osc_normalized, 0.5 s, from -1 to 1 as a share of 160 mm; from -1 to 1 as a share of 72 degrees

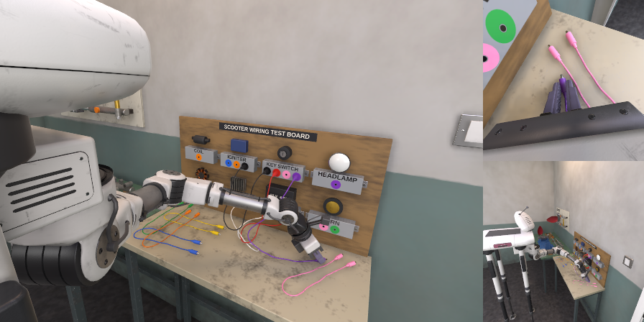R 821 -279 17, 36 -45 -82, -78 -62 0, 11. Base. Camera 84 -361 563, 84 44 -30, 47 -88 3

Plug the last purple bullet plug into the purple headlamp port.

[-0.112, 0.065, 0.198, 0.000, 0.000, 0.000, 1.00, 0.000, 0.000, 0.000]
